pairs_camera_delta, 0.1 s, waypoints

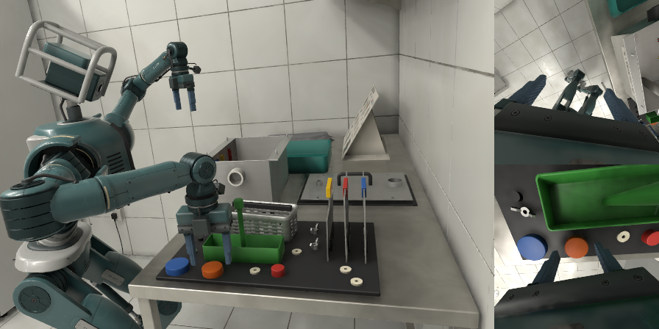R -80 207 834, 11 96 27, 99 -7 -13, 66. L -235 -219 1444, 10 96 27, 59 16 -79, 110. Base. Camera 464, -10 -96 -27

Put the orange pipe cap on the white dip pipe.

R: position x=+2 y=+18 z=+5 rotation rx=-0.1 ry=+0.1 rz=-0.1 | L: position x=+0 y=+1 z=-1 rotation rx=+0.1 ry=+0.2 rz=+0.4 | base forward=+0 left=+0 turn_left=+0.0
